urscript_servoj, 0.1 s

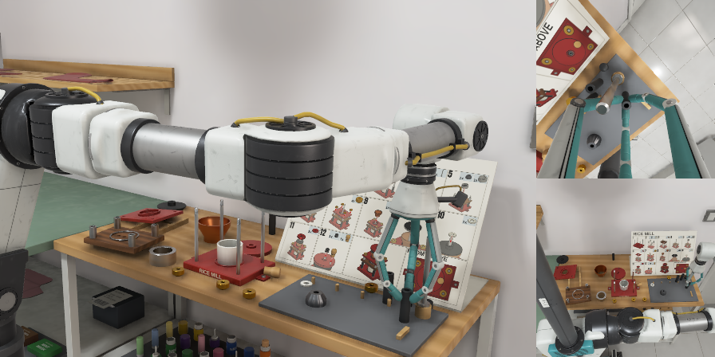R joints 96 96 -90 83 -91 92 -23, 384 -641 60, 0 0 -100, -98 -18 0, 12, tips 0 -11 199, 11 6 199, -12 7 199. Torso joints 315. Base. Camera -531 -906 471, 83 50 -22, 52 -85 2
servoj([1.6814, 1.6817, -1.5775, 1.4564, -1.5856, 1.6081, -0.4101])
rq_move(237)
set_thumb([0.000, -0.011, 0.199])
set_index([0.011, 0.006, 0.199])
set_middle([-0.012, 0.007, 0.199])
set_torso([0.315])
set_base([0.000, 0.000, 0.0000])

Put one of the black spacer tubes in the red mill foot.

rq_move(255)
set_thumb([0.000, -0.002, 0.196])
set_index([-0.002, 0.000, 0.194])
set_middle([0.000, -0.001, 0.194])
set_base([0.000, 0.000, 0.0001])
